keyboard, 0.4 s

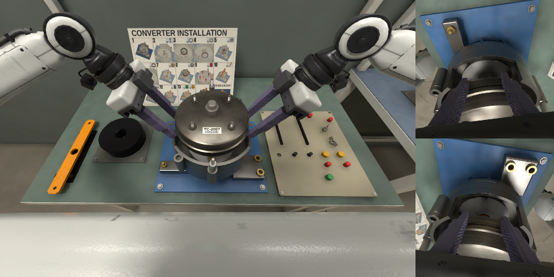R 123 350 275, -49 87 0, -2 -1 -100, 62. L -100 351 275, 48 88 -3, 0 3 100, 62. Base. Head 0 57. Camera 519, 0 84 54, 100 0 0

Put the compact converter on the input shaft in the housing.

R> f20 x1 L> f21 x2
